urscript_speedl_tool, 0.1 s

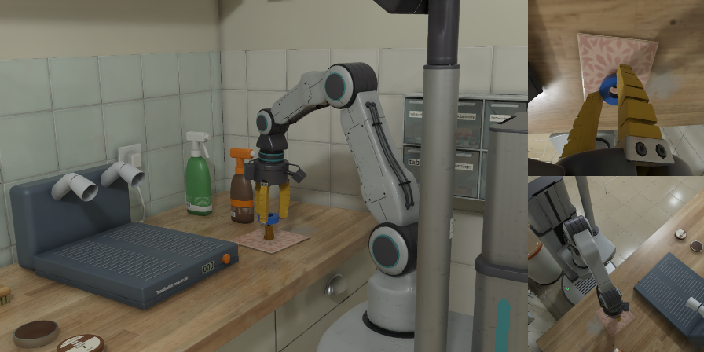R 3 427 1429, -6 100 7, 36 -5 93, 46. Camera 492, -1 22 98, 100 2 0

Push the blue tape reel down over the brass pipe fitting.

speedl(in_tool([-0.001, 0.004, 0.008, 0.00, 0.00, 0.00]), a=5)
rq_move(162)
